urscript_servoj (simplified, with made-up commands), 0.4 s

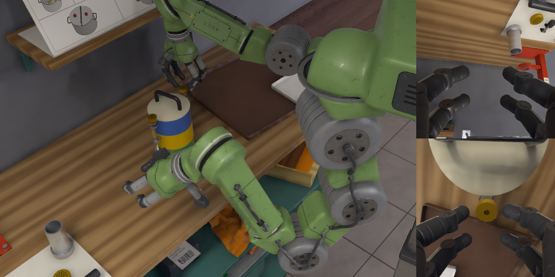R joints -13 31 53 29 112 151 124, 621 -92 200, 0 -8 -100, 100 6 0, 34, tips 18 -25 146, 18 26 146, -18 25 146, -18 -25 146. L joints 39 -15 33 139 150 147 16, 421 322 276, 75 1 -67, -2 100 0, 35, tips 18 26 147, 18 -26 146, -18 -26 146, -18 26 146. Torso joints 739. Base. Camera -103 784 997, 45 -59 -67, -83 -56 -6
right: servoj([-0.2250, 0.5456, 0.9242, 0.5101, 1.9603, 2.6439, 2.1709])
right: rq_move(185)
right: set_thumb([0.018, -0.025, 0.146])
right: set_index([0.018, 0.026, 0.146])
right: set_middle([-0.018, 0.025, 0.146])
right: set_ring([-0.018, -0.025, 0.146])
left: servoj([0.6748, -0.2688, 0.5777, 2.4333, 2.6180, 2.5721, 0.2705])
left: rq_move(183)
left: set_thumb([0.018, 0.026, 0.147])
left: set_index([0.018, -0.026, 0.146])
left: set_middle([-0.018, -0.026, 0.146])
left: set_ring([-0.018, 0.026, 0.146])
set_torso([0.739])
set_base([0.000, 0.000, 0.0000])

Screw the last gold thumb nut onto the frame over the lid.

right: servoj([-0.2239, 0.5213, 1.0044, 0.4198, 2.1531, 2.4291, 1.4740])
right: set_index([0.018, 0.025, 0.146])
right: set_middle([-0.018, 0.025, 0.147])
left: servoj([0.6745, -0.2681, 0.5639, 2.4394, 2.6279, 2.5577, 0.2783])
left: rq_move(182)
left: set_index([0.018, -0.026, 0.147])
left: set_middle([-0.018, -0.026, 0.147])
left: set_ring([-0.018, 0.026, 0.147])
set_torso([0.742])
set_base([0.000, 0.000, 0.0001])
